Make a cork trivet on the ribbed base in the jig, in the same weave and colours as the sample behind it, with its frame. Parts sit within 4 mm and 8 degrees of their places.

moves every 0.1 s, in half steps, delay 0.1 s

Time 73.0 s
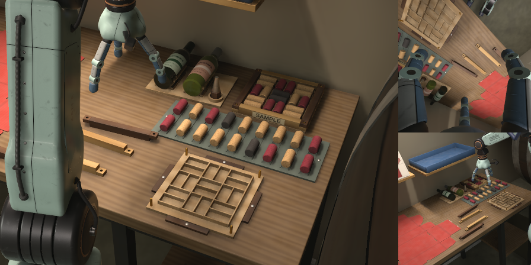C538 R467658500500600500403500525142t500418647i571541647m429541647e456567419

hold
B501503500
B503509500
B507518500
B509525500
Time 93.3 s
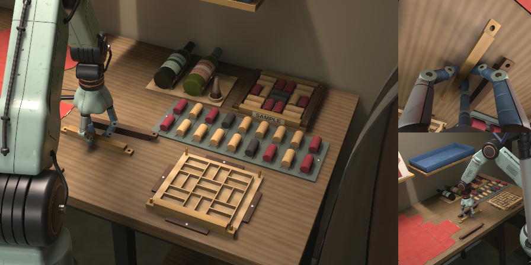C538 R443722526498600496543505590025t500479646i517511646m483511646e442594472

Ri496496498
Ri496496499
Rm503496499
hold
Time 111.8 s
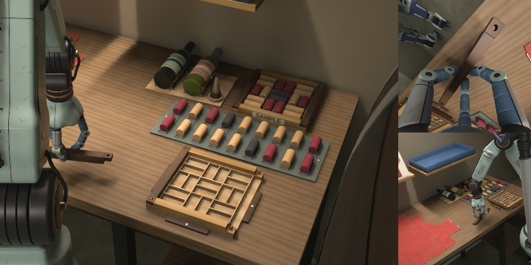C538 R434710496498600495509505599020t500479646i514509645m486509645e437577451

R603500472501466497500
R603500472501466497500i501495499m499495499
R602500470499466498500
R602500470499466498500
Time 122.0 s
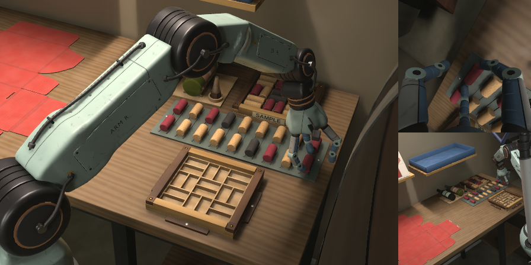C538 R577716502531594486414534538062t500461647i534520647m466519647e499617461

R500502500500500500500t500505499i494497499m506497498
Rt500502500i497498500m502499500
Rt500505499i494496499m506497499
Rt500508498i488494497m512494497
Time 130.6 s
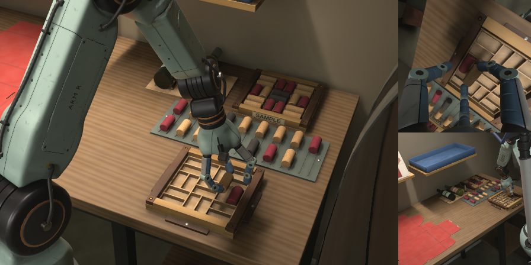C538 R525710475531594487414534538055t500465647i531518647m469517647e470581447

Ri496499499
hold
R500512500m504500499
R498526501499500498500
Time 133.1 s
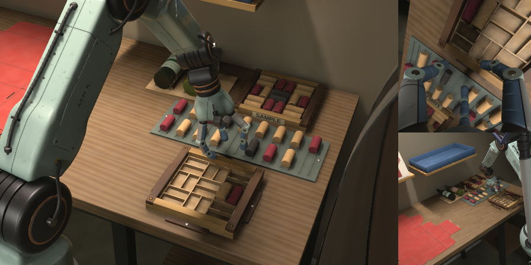C538 R524710508532594486414535538068t500458647i536521646m464521647e470593463

R499506572
R499504551
R500502528501500502500
R500502509
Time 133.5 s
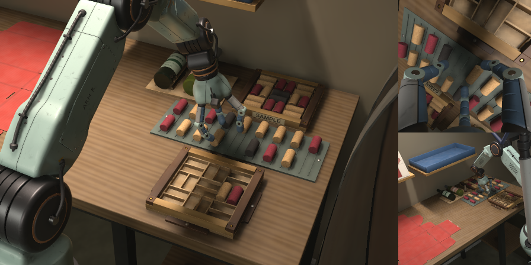C538 R523711524532594486414535538068t500458647i536521646m464521647e470602471

hold
hold
R500514500
R501528497t500505500i496497500m504497500
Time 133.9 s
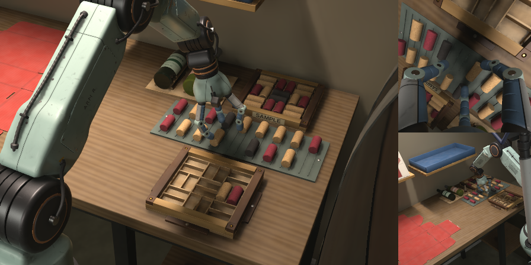C538 R523712525531594486414534538068t500458647i536521646m464521647e471603472

R501526497501500497500
R502516499t500505500i496497500m504497500
R500510500500500500500t500502500i498499500m502499500
R500504500t500506498i493496498m508496498
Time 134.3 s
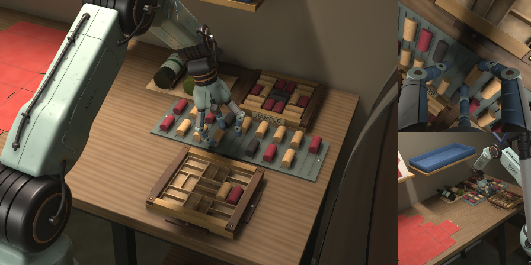C538 R524717525532594486414535538059t500463647i533519647m467519647e471605473

Rt500503499i497498499m504498499
Rt500507498i491495497m509495497
Rt500498501i499500501m500501501
Ri499501501
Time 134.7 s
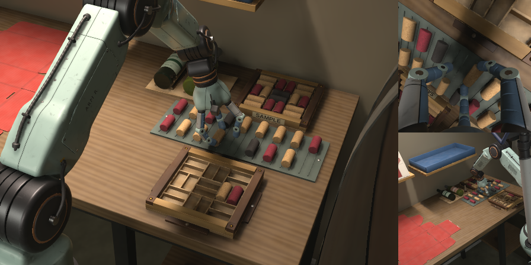C538 R524717525532594486414535538052t500467645i531517646m469516646e471605473

Ri499502501
R500490500m502502500
R500476500
R496470493i498500500
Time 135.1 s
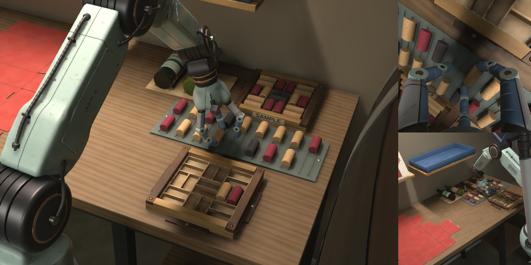C538 R524716525532594486414535538056t500465647i531518647m468518647e471605473

R492468482m502500499
R483476461
R474484441m503499499
R467492425i497500499
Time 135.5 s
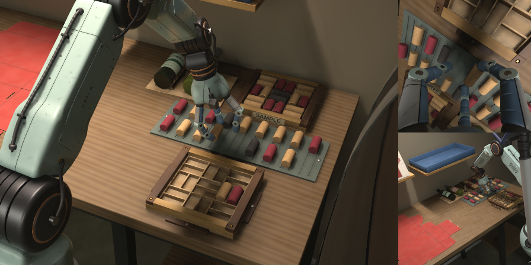C538 R522710520532594486414535538056t500465647i531518647m469519647e469598469

R463496415
R463498413i497499499m503498500
R463500413i497499499
R465502418
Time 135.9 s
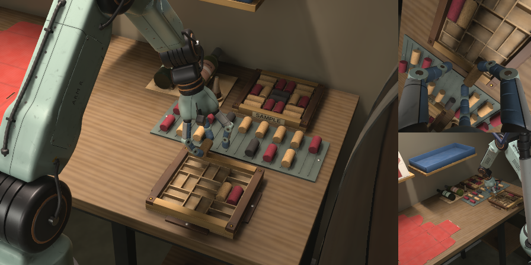C538 R514709502532594487414535538056t500465647i531518647m469518647e465587459

R468502426
R475502443i496499499
R482502460m504499499
R491502480i496499500
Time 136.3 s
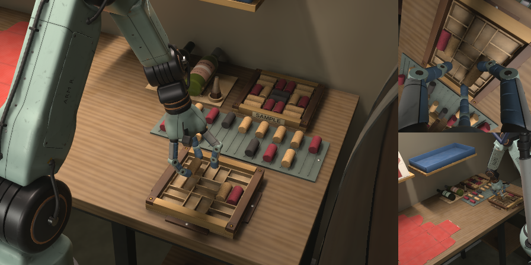C538 R508709486532594487414535538055t500465647i531518646m469517647e461580451

hold
R500500500
Rm504500499
R500500500
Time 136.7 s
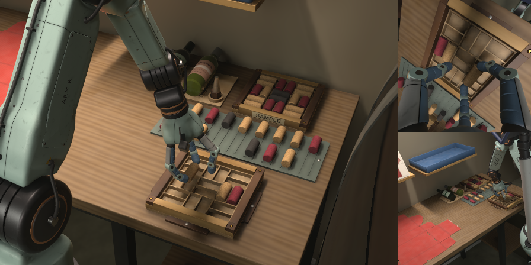C538 R506710483532594486414535538055t500465647i531518647m469517647e461580450

R499512498i496499499
R499526498501500502500
R500530500
R500528500t500496500i499501499m501502499
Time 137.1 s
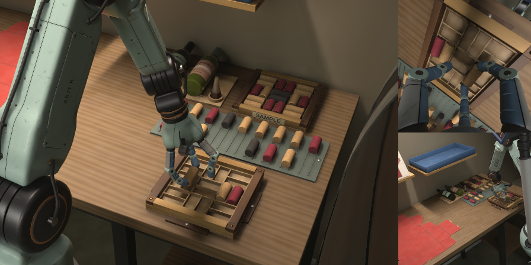C538 R506713483531594487414534538055t500465647i531517647m469517647e462581452

R500518500t500493500i503504499m498504499
R500508500i504504499m497504499
Ri504504499m496504499
Ri503502500m496501500
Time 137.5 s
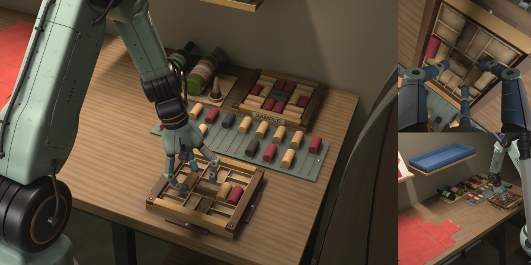C538 R506717483531594487414534538064t500459647i534521646m467521646e463583454

Ri502500501m497500501
hold
hold
R500492500
R500482500
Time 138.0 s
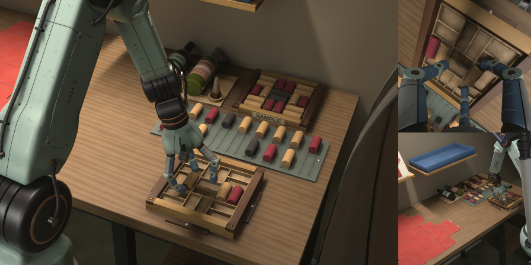C538 R506717483531594487414534538068t500458647i536521647m463521647e463583454

R498476508
R495476519
R490482543
R483488567
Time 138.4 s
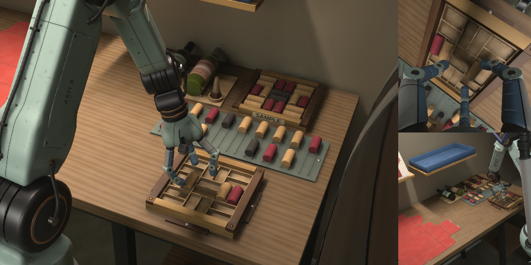C538 R506712485531594487414534538068t500458647i536521647m463521647e461581452

R478494583
R477498593
R475500599500500500500
R475502599
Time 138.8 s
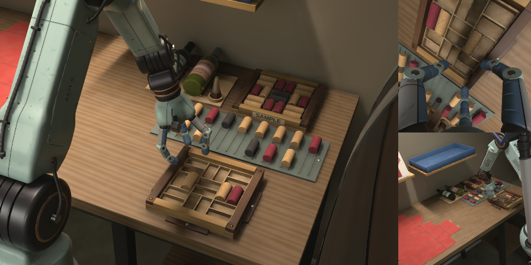C538 R501710502531594486414534538068t500458647i536521647m463521647e459585459

R475502599
R476502596
R478504588
R481506580
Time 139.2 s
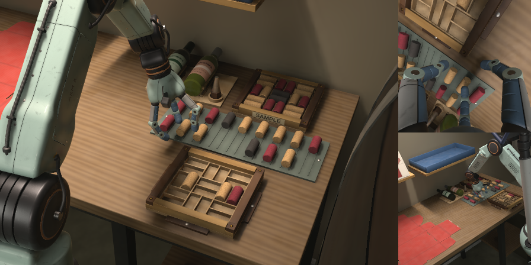C538 R495710524531594486414534538068t500458647i536521647m463521647e457595470

R484506564
R488504544
R495502524
hold
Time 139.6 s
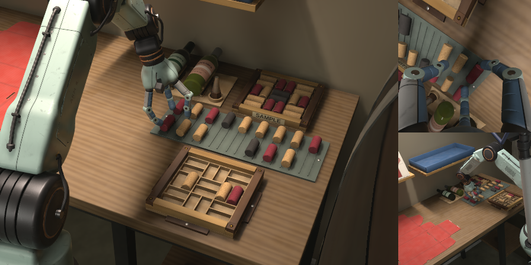C538 R491711538531594486414534538068t500458647i536521647m463521647e455603478

hold
hold
hold
R502516499
R502530499t500505500i495497500m504497500
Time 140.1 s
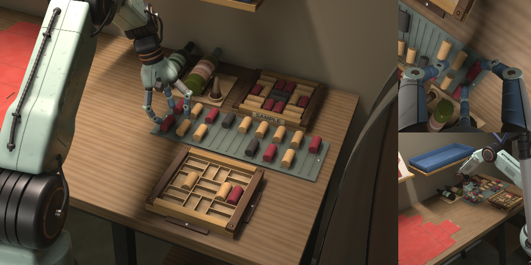C538 R491712539531594486414534538068t500458647i536521647m463521647e455604478

R500528500
R500518500t500505500m504497500
R499508498t500501500i499499500m501499500
Rt500505499i494496498m506497499
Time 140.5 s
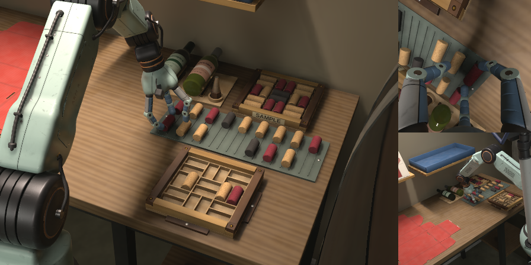C538 R491717539531594486414534538059t500463647i532519647m467519647e455607480

R500500500t500502500i498499500m503499500
Rt500505499i493496498m506497498
Rt500499500i500501500m501500500
R500498500m502500500
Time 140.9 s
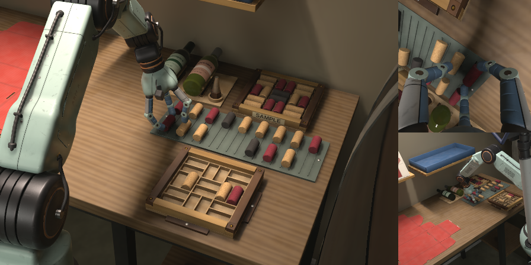C538 R491717539531594486414534538054t500466646i531517647m469518647e455607480

R500486500t500498501
R501474497501500502500i499501500
R503470489
R505472476500500504500i498500500m502500500
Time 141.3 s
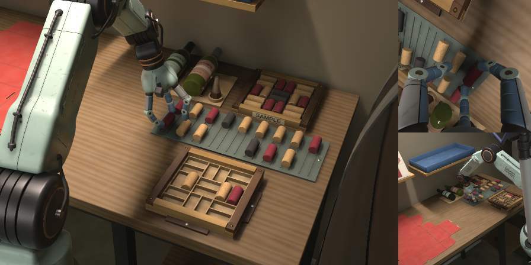C538 R491714539531594487414533538056t500465647i532518646m469518647e455605479

R508478457
R509486435502500503500i497500500m503500500
R512492420502500503500
R513496410
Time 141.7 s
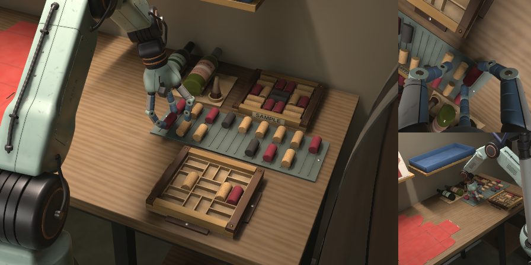C538 R493710530528595488413531538056t500465647i532518647m469518647e456597472

R514500407499500503500
R514500407500500504500i497499500m503499499
R514500407i496499500
R515500409502500503500
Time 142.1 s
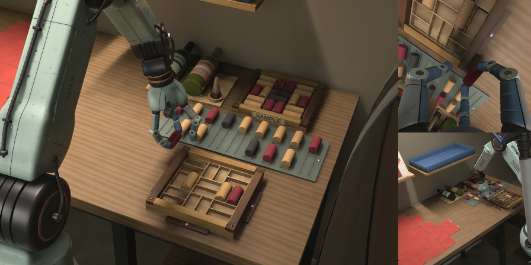C538 R496709509526596489412528539056t500465647i531518647m469518647e458586461

R513502417i496499499
R512502427499500503500
R509502442500500504500
R506502462i496499499m504499499
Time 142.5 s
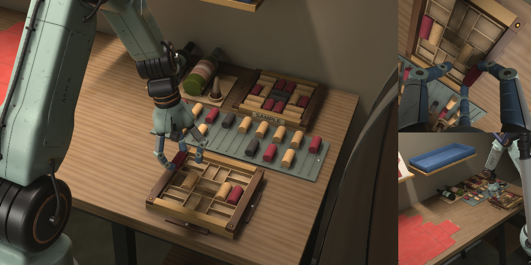C538 R500710491524597490412526539055t500465647i531518647m469518647e459580451

R504502482
hold
hold
R498516501498502501500
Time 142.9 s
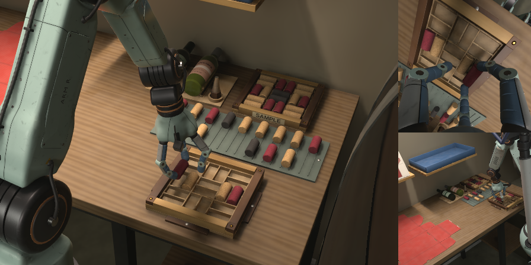C538 R500710486522597491411524539055t500465647i531518647m469517647e460579449

R498530501
R499532503i496499499
R498526501t500494500i501502499m500503500
R499516498t500493500i503504499m497504500
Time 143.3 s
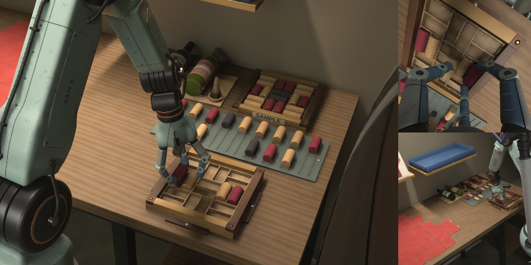C538 R500715486522597490411524540055t500465647i531517647m469517647e462581452

R500506500i504504499m497504500
Ri504504499m496503499
Ri503501500m496502500
Rm497500500
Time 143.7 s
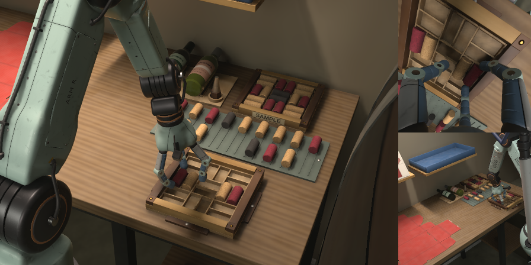C538 R500717486522597490411524540065t500458647i534521646m466521646e463583454

Ri501499501
R500498500
R500490500
R501480502499500498500
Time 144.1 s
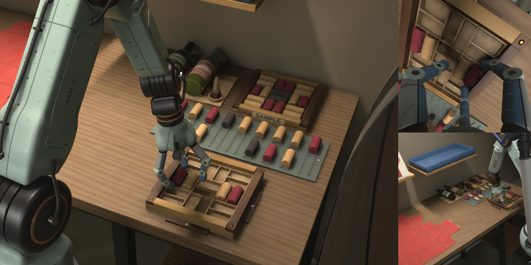C538 R500717486522597490411524539068t500458647i536521647m464521646e462582454

R503476510498500497500
R506476522498500497500
R512482546500500496500
R519488567500500496500
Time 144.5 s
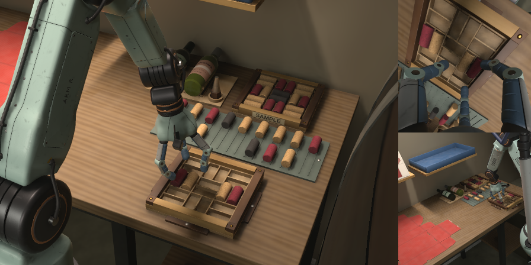C538 R501712490524596489412527539068t500458647i536521647m464521646e461581452

R526496582498500497500
R528498590498500497500
R529500592498500497500
R529502592500498496500
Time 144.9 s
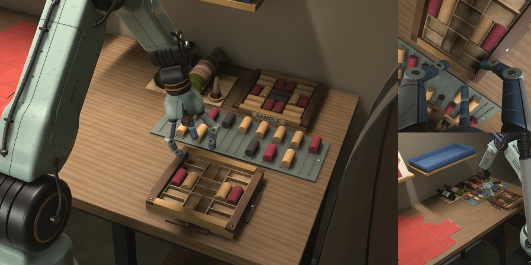C538 R506710508527595487413530539068t500458647i536521647m464521646e462587460

R526504586500498496500
R523506574500500496500
R518506556500500496500
R512504537500500496500
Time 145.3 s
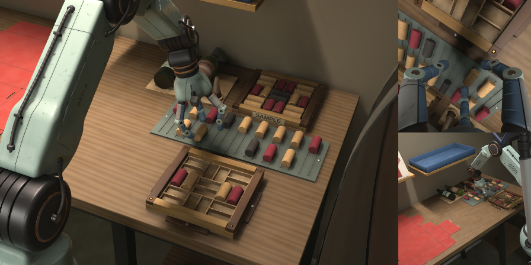C538 R512711526529595486414533538068t500458647i536521647m464521646e465599471

R505502518
hold
hold
hold
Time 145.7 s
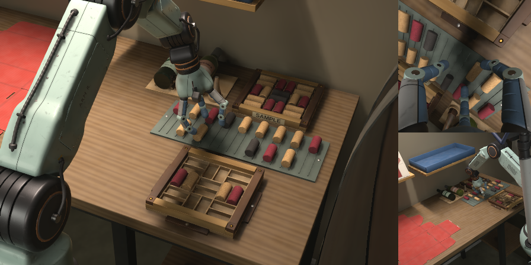C538 R513712530531594486414534538068t500458647i536521647m464521646e465603474

hold
R500514500
R500528500t500505500i496497500m504498500
R500528500500498500500
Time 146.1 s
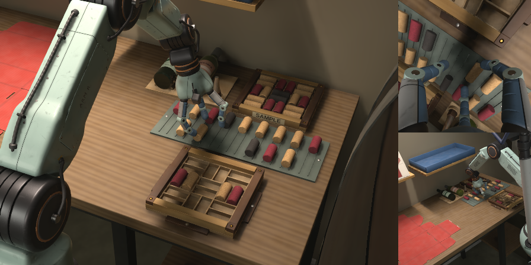C538 R513714529531594486414534538068t500458647i536521647m464521646e465603474

R500518500t500505500i496498500m504498500
Rt500501500i499500500m501499500
R500502500t500505499i494497499m505497499
Rt500502500i498499500m503498500
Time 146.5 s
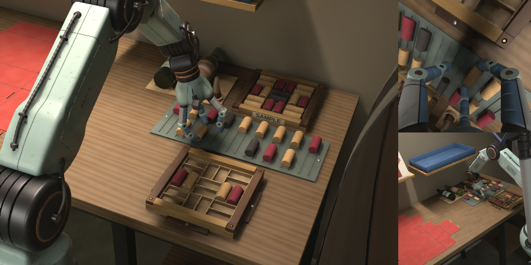C538 R513717530531594487414534537059t500463647i533519647m467519646e466605475

Rt500505499i494496499m506497499
Rt500499500i499500500m501500500
R500498500500502500500t500499500m501500500
R499488498498514501500
